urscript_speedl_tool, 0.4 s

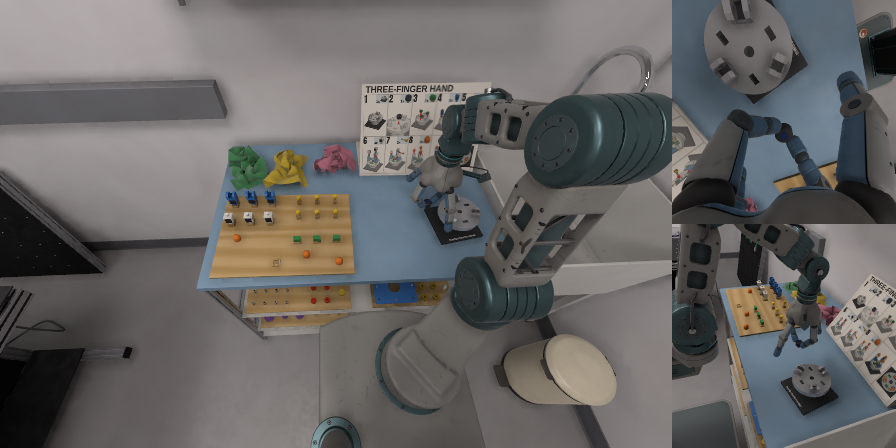R 266 605 479, 0 100 -1, -92 0 -38, 17, tips 0 -18 156, 97 0 156, 0 18 157, -98 0 156. Base. Head -2 57. Camera 731, 0 83 55, 100 0 0

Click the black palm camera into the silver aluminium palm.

speedl(in_tool([0.068, -0.210, 0.017, 0.00, 0.00, 0.37]), a=5)
rq_move(251)
set_thumb([0.000, 0.000, 0.000])
set_index([0.000, 0.000, 0.000])
set_middle([0.000, 0.000, 0.000])
set_ring([0.000, 0.000, 0.000])
set_base([0.000, 0.000, 0.000])
set_head([0.00, 0.00])
